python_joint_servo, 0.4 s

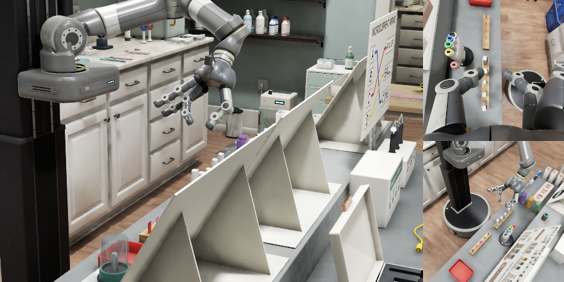R joints -61 74 -84 103 23 70 128, 590 -86 1067, -3 -61 -79, -100 -4 7, 37, tips 0 -32 176, 30 123 159, 0 28 177, -30 123 159. Torso joints 855. Camera 1469 -1715 1536, -44 85 -27, 88 47 2
arm.servo_j([-1.063, 1.298, -1.462, 1.806, 0.396, 1.225, 2.240])
arm.gripper.move(0.037)
arm.move_thumb(0.000, -0.032, 0.176)
arm.move_index(0.030, 0.123, 0.159)
arm.move_middle(0.000, 0.028, 0.177)
arm.move_ring(-0.030, 0.123, 0.159)
torso.move(0.855)

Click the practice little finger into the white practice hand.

arm.servo_j([-1.048, 1.380, -1.388, 1.758, 0.485, 1.192, 2.303])
arm.gripper.move(0.039)
arm.move_index(0.030, 0.125, 0.157)
arm.move_middle(0.000, 0.030, 0.178)
arm.move_ring(-0.030, 0.125, 0.157)
